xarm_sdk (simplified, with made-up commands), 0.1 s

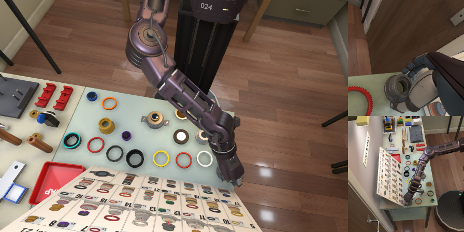R 564 123 24, 0 0 -100, 71 71 0, 51, tips 13 8 104, 20 71 105, 5 71 105, -8 34 56, -18 33 50. Base. Camera 712 -69 621, -46 0 -89, -16 98 8
arm.set_servo_cartesian([564.0, 122.8, 24.0, 179.9, 0.0, 135.0])
arm.set_gripper_position(536)
arm.move_thumb(12.9, 7.8, 104.4)
arm.move_index(19.9, 70.9, 105.5)
arm.move_middle(4.9, 71.5, 104.9)
arm.move_ring(-8.1, 33.5, 55.6)
arm.move_little(-17.5, 33.1, 49.5)
base.move(0.0, 0.0, 0.0)

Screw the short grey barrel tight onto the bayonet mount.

arm.set_servo_cartesian([564.2, 122.8, 23.8, 179.9, -0.1, 134.9])
arm.set_gripper_position(469)
arm.move_thumb(12.9, 12.8, 104.4)
arm.move_index(19.9, 65.9, 105.5)
arm.move_middle(4.9, 66.5, 104.9)
arm.move_ring(-8.1, 33.6, 54.8)
arm.move_little(-17.3, 33.1, 49.6)
